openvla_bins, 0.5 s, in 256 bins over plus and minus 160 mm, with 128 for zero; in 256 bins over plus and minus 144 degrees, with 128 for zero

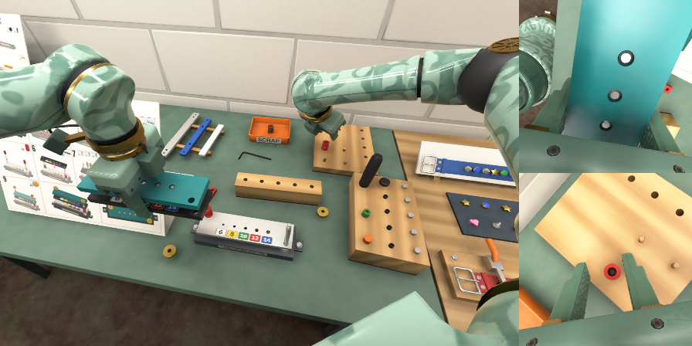R 195 -117 689, 42 26 87, 66 56 -49, 35. L -193 41 433, 0 66 75, 18 -74 65, 58. Base. Head -22 49. Camera 524, 0 -66 -75

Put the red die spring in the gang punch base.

130 130 129 128 129 129 82 128 128 128 128 128 128 110 128 128 128 128 128
